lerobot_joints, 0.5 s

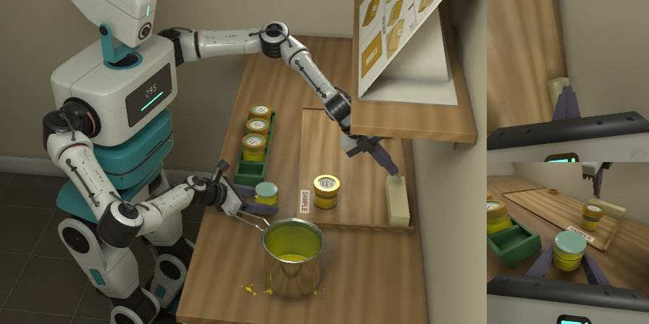R joints 76 30 -112 116 0 -35 -98, 452 81 21, 50 71 -50, 82 -58 -1, 67. L joints 99 28 -117 64 68 -54 -18, 741 300 89, 60 24 -76, 71 29 64, 0. Torso joints 369. Base. Camera 1087 -1220 1290, -38 69 -61, 88 47 -1
{"right_j1.pos": 76.3, "right_j2.pos": 30.3, "right_j3.pos": -112.0, "right_j4.pos": 115.9, "right_j5.pos": 0.2, "right_j6.pos": -35.3, "right_j7.pos": -98.2, "right_grip.pos": 52, "left_j1.pos": 98.5, "left_j2.pos": 28.5, "left_j3.pos": -116.6, "left_j4.pos": 64.1, "left_j5.pos": 67.7, "left_j6.pos": -53.8, "left_j7.pos": -18.2, "left_grip.pos": 0, "t1.pos": 368.9, "forward.pos": 0.0, "left.pos": 0.0, "turn_left.pos": 0.0}

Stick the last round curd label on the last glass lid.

{"right_j1.pos": 76.3, "right_j2.pos": 30.2, "right_j3.pos": -112.0, "right_j4.pos": 115.9, "right_j5.pos": 0.3, "right_j6.pos": -35.3, "right_j7.pos": -98.2, "right_grip.pos": 42, "left_j1.pos": 103.6, "left_j2.pos": 31.6, "left_j3.pos": -118.5, "left_j4.pos": 73.7, "left_j5.pos": 67.6, "left_j6.pos": -55.5, "left_j7.pos": -15.7, "left_grip.pos": 0, "t1.pos": 369.1, "forward.pos": 0.0, "left.pos": 0.0, "turn_left.pos": 0.0}
